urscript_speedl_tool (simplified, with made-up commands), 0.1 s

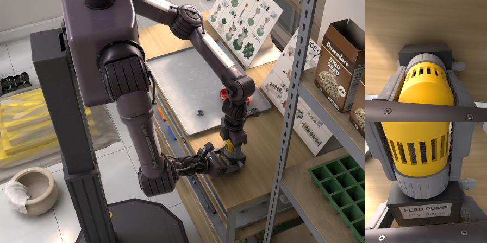R 130 1426 1153, 80 39 46, 50 0 -87, 80. L 134 1373 1155, 0 100 0, 38 0 -92, 57. Base. Camera 1454, -2 73 69, 100 3 0

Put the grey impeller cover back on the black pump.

right: speedl(in_tool([0.000, 0.000, 0.000, 0.00, 0.00, 0.00]), a=5)
right: rq_move(100)
left: speedl(in_tool([0.000, 0.000, 0.000, 0.00, 0.00, 0.00]), a=5)
left: rq_move(95)
set_base([0.000, 0.000, 0.00])
